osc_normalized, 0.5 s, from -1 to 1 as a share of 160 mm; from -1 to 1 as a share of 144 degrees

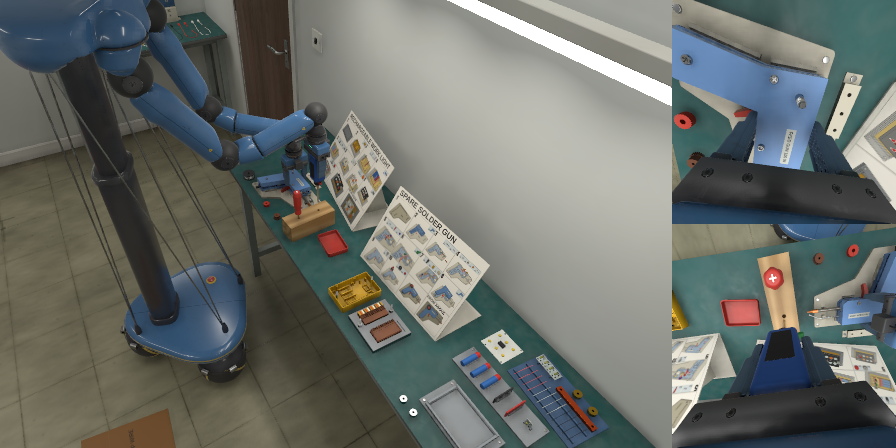R 580 -105 258, 0 0 -100, -40 91 0, 46. L 518 117 55, 0 0 -100, 94 34 0, 66. Base. Camera 403 -1487 1289, 13 72 -68, 99 -17 1

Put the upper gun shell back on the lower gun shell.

[0.000, 0.000, 0.000, 0.000, 0.000, 0.000, 0.23, -0.008, -0.002, -0.031, 0.000, 0.000, 0.000, -0.18, 0.000, 0.000, 0.000]
